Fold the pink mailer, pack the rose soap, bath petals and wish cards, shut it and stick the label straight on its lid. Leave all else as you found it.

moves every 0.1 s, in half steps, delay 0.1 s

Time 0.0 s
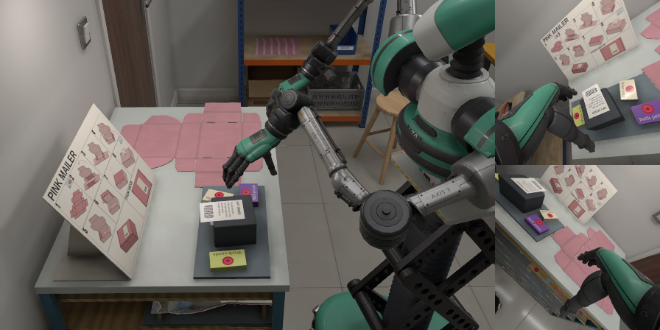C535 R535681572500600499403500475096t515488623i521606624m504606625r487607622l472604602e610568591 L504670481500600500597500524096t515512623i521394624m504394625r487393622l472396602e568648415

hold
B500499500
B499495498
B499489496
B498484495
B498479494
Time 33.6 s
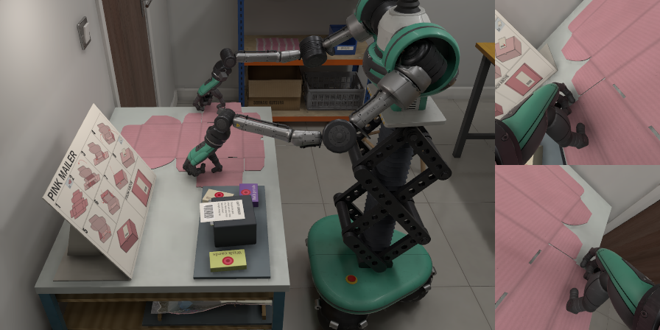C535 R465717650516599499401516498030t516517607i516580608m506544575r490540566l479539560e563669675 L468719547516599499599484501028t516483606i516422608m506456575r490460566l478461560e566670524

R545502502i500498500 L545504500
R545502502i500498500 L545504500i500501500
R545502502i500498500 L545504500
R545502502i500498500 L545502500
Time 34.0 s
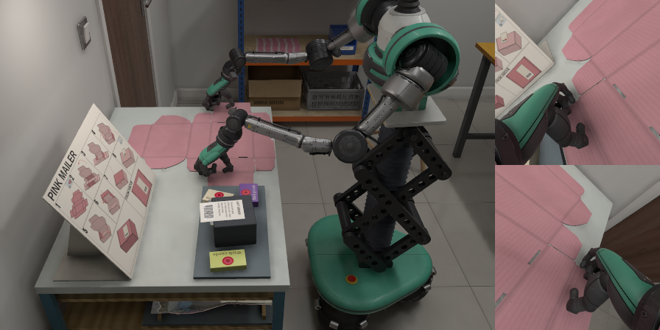C535 R474717651517599499401516498029t516517607i516578608m506544575r490540566l479539560e570674680 L477720547516599499599484501028t516483606i516422608m506456575r490460566l478461560e573675519

R545502502 L545502500
R541500501i500499499 L543502500
R527500500 L529502498
R510500500
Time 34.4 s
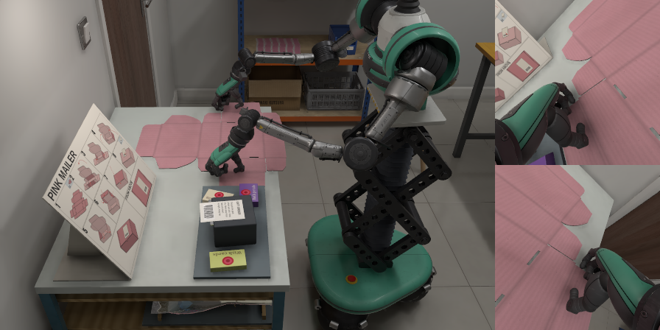C535 R483718651517599499401517498028t516517607i516576608m506544575r490540566l479539560e577677685 L486720547516599500599484501028t516483606i516423608m506456575r490460566l478461560e580678515

Ri500501500 L502502500
L500502500
Li500500501 B499500500
B490500500
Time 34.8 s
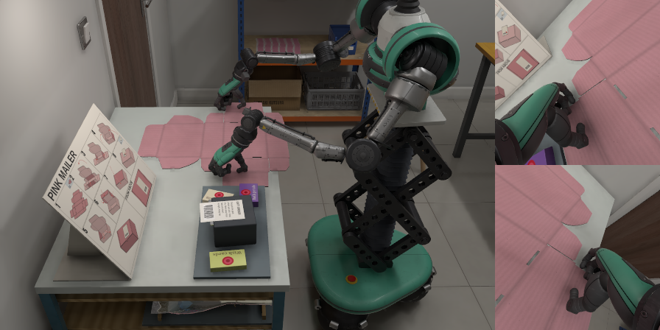C535 R484718651517598499402517498028t516517607i516577607m506544575r490540566l479539560e578677685 L487720547517599500599483501028t516483606i516423607m506456575r490460566l478461560e581679514

B476500500
B463500500
B459499499
Ri500499501 B465499499
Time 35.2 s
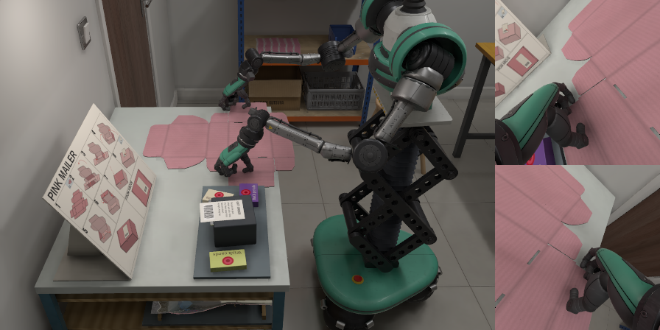C535 R491718651518598499402517498029t516517607i516578607m506544575r490540566l479539560e586677685 L494720547517599500599483501028t516483606i516423607m506456575r490460566l478461560e589678514

B481500500
Li500500499
hold
hold
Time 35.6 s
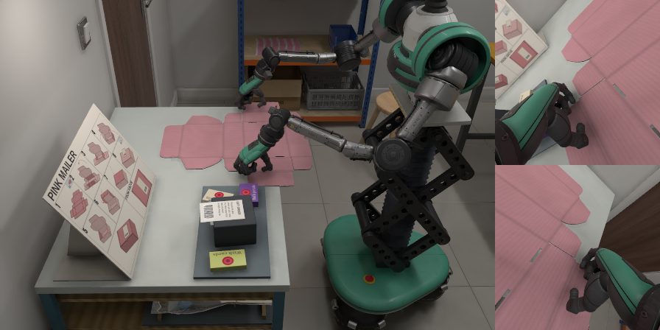C535 R503717651517599499401517498028t516517607i516577608m506544575r490540566l479539560e596677686 L506719547517599499599483501028t516483606i516423608m506456575r490460566l478461560e599679515

Ri499504501
hold
Ri499503501 Li500498501
Li500499500
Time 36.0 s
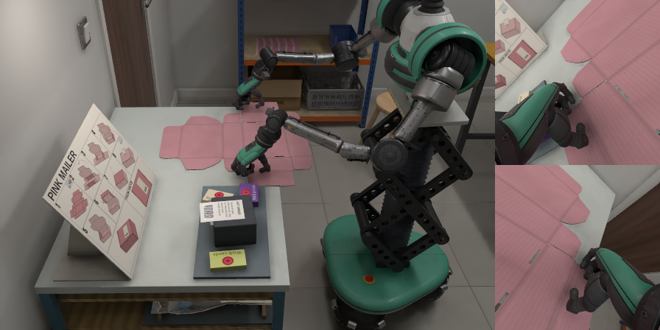C535 R502717651517599499401517498029t516517607i516577607m506544575r490540566l479539560e596677686 L505720547517599500599483501028t516483606i516423607m506456575r490460566l478461560e598679515

hold
hold
hold
R494482499500500500500 L496482501
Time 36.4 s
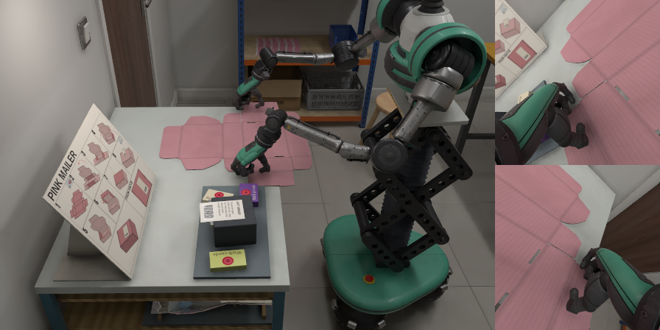C535 R502717651517599499401517498028t516517607i516576607m506544575r490540566l479539560e596677686 L505720547517599500599483501028t516483606i516423607m506456575r490460566l478461560e598679515

R488466499500496500500 L491464502500502500500t500502501i499498502
R482460496499486504500 L491458512502512502500i500499501
R483470494497476505500i500499500 L497466522502524502500t499503502i499498502
R483480492496470507500 L503478531502532502500t499503502i499498502
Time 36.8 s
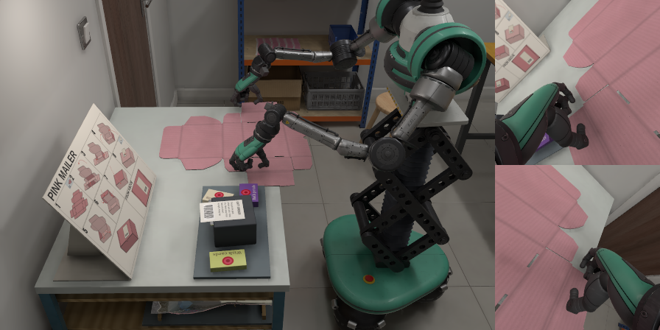C535 R499712651515599499402515492029t516517607i516578608m506544575r490540566l479539560e593675686 L504714549516599499599484495031t516485607i516421608m506456575r490460566l478461560e596677515

R484488490496466507500 L506488538503536503500t499503504i499497504
R486494491496464509500 L509494541503538503500t500502503i500498504
R486498491496464509500 L510494539503540503500t500502503i500498503
R486498491496464509500 L510494539503540503500t500502504i500498504
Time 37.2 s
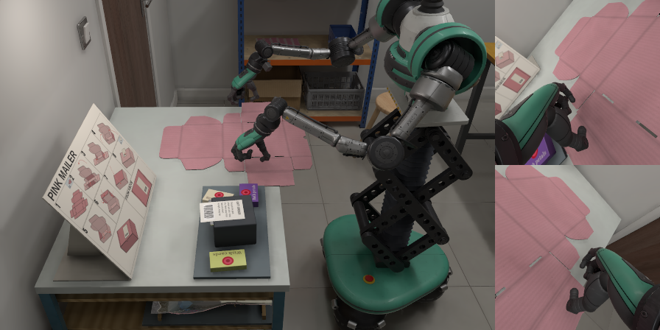C535 R496710649511599500405511471029t516517607i516578608m506544575r490540566l479539560e592674687 L505711556514599497595486473035t515488611i515418613m506456575r490460566l478461560e596677515

R488498491496464507500 L510496539503538503500t500502504
R488498491496464507500 L510496539503538503500t500503505i500497505
R488498491496464509500 L510496539503538503500i500498503
R486498491496464509500 L510494539505538505500t500504505i500497505
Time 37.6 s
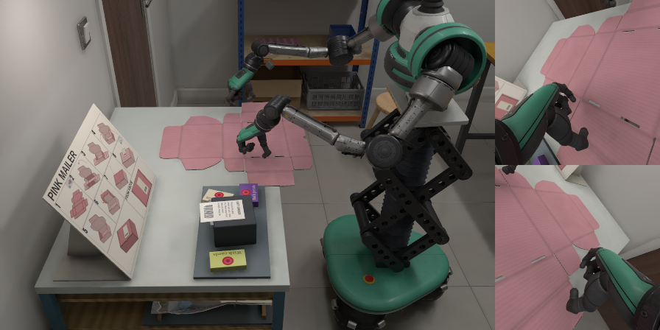C535 R493709647505600500417504444029t516517607i516578608m506544575r490540566l479539560e589671686 L507710565510599495582489445041t515491617i515414618m506456575r490460566l478461560e594676516

R488500491496464509500 L510494539505538505500t500501502i500499503
R486498491496464507500 L510494539503538503500t500503505i500497505
R487500493496464507500 L510494539503540503500t500501503
R486500491496464509500 L508494539503540503500t499504503i500497502
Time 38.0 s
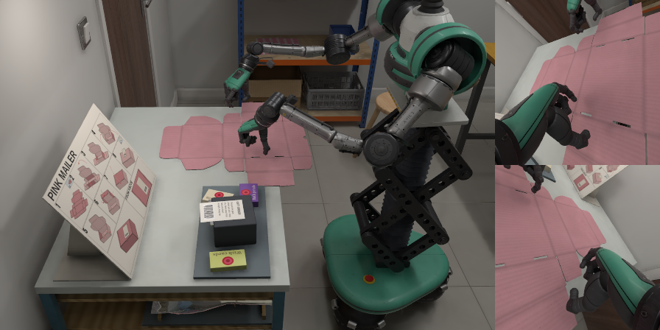C535 R490709645499600498432498427029t516517607i516578608m506544575r490540566l479539560e586670684 L508709572506600495567492426045t515494621i515411623m506456575r490460566l478461560e592675517

R488500491496464509500 L508496537503538503500t502502502
R488500491496464507500 L510500537503538503500t502505501i500497500
R487504493498464508500 L510506537503536503500t500502500i500499500
R488512491498466508500 L506524526502526502500t499503500i501498501
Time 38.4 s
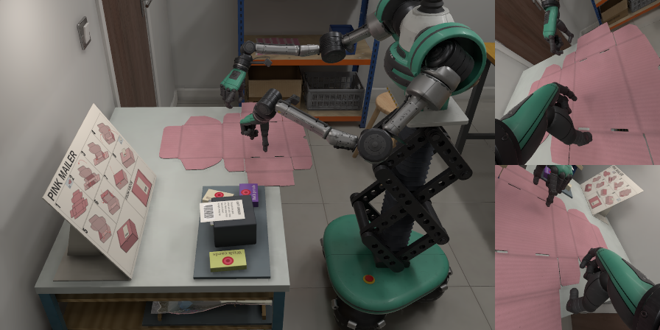C535 R487709644494600495454493412029t516517607i516578608m506544575r490540566l479539560e581666680 L510709580503600496544495410051t516498625i515408625m506456575r490460566l478461560e589674520

R490518491496468507500 L505540515502514500500
R493528494497480505500 L503540505502506500500i500499500
R498534498500490502500 L500528500
R502526500 L500522500
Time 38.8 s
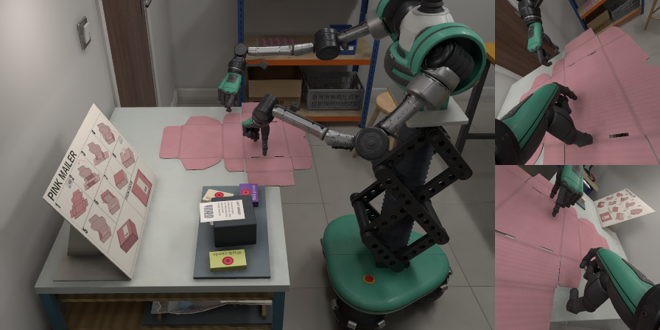C535 R484713642491599491474489404029t516517607i516578608m506544575r490540566l479539560e575660674 L511715584501600497532497405055t515501624i515406626m506456575r490460566l478461560e589675523

R500510500 L502528498
L500536498
L500542498i500498500
L500542498
